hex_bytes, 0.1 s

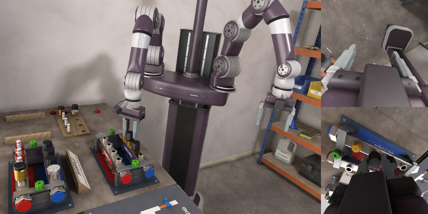R -76 480 902, 0 100 0, 92 0 -40, 34. L 483 373 879, 0 100 0, -94 0 35, 94. Base. Camera 600, 4 36 93, 100 -10 0

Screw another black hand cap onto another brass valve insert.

7FE80682F800800800AE8800800800800800800000800800800
